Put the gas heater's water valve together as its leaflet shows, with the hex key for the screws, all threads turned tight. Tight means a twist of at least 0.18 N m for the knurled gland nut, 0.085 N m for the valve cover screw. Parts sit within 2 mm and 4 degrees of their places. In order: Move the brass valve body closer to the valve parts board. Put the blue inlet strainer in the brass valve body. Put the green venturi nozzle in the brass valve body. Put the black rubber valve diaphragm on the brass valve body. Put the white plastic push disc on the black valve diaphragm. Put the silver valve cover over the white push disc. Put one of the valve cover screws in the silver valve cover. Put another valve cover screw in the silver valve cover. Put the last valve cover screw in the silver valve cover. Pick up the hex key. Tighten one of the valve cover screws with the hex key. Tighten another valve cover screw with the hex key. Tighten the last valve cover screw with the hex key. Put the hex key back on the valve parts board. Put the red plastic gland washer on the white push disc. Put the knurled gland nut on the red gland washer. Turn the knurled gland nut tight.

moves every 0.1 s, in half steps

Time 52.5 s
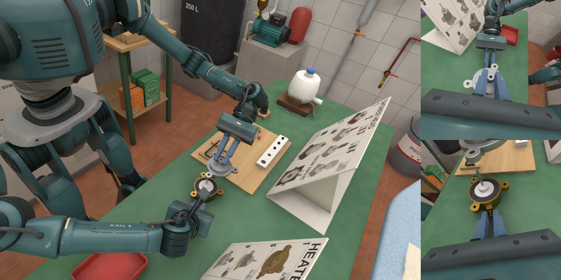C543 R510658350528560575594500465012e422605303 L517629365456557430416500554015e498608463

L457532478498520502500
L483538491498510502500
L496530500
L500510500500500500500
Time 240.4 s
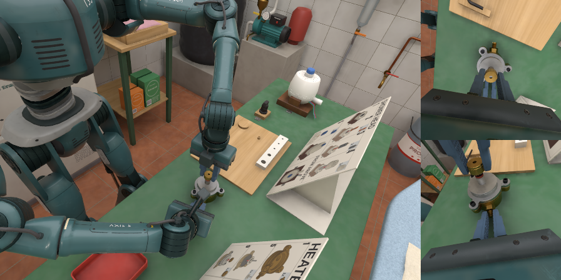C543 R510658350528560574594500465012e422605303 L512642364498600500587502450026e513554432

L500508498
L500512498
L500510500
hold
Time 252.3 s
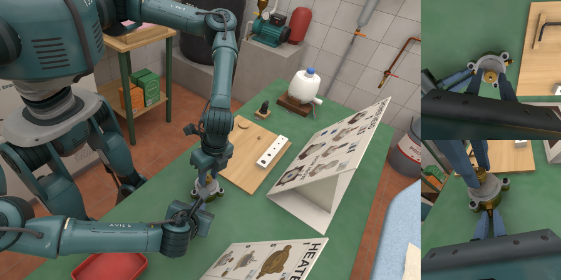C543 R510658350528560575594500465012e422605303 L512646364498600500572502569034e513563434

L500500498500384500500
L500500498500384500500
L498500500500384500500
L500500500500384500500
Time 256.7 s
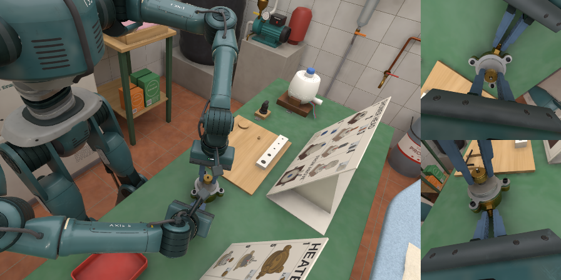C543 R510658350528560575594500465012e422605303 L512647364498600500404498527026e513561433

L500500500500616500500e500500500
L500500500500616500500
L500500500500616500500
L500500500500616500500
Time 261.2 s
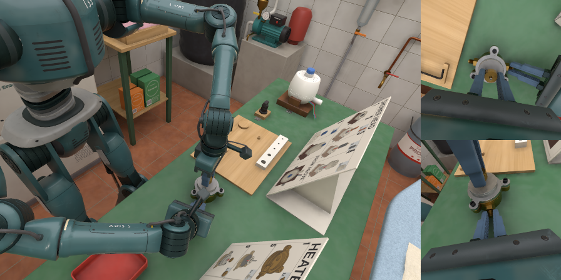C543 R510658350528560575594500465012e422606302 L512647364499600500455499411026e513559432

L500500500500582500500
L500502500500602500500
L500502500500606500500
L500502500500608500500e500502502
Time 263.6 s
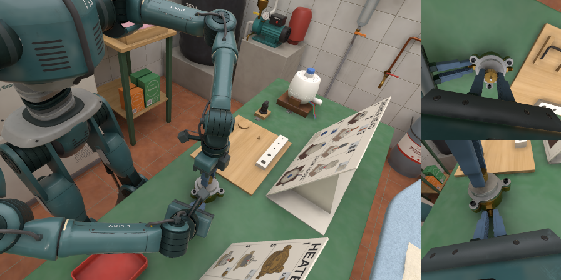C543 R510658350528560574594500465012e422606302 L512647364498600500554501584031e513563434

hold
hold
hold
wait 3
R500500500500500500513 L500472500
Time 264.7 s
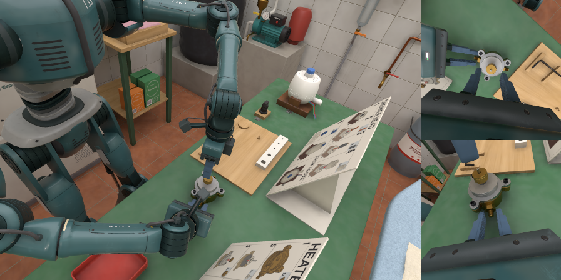C543 R510658350528560575594500465025e422606302 L512635364491599492520509598041e515558439

R488470467e491494486 L485466517486404531500e508492566
R486450459e478476465 L477472521490404535500
R484436461e478468457 L473480526494404536500
R486434463 L472484530498406542500
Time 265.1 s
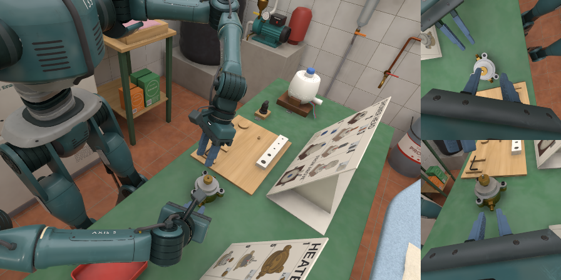C543 R507647341528560574593500465025e418602296 L507629369478594476449510586041e516558454

R488440469 L473484528498416542500
R491452474 L483492519500446528500
R493462480
R495478488
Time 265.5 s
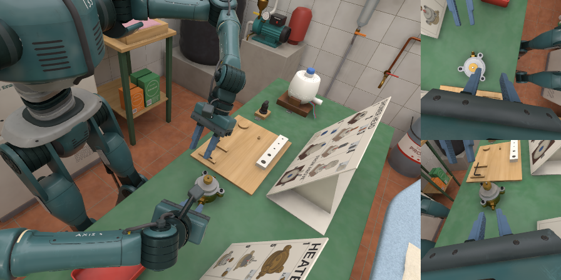C543 R505637336528560574594500465025e415597291 L504627372471590467424499565041e515559463

hold
hold
hold
hold
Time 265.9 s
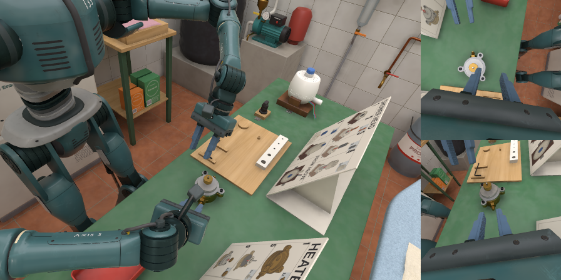C543 R505637336528560575594500465025e414597291 L504627372471590468424499565041e515559463

R500500500
hold
hold
hold
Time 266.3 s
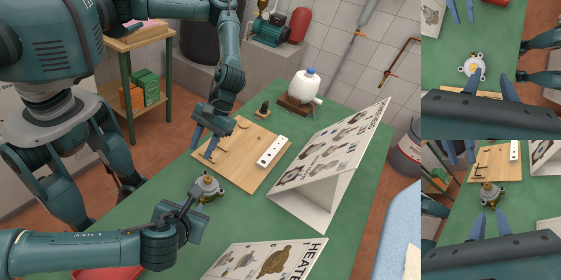C543 R505637336528560575594500465025e414597291 L504627372471590468424499565041e515559463

done
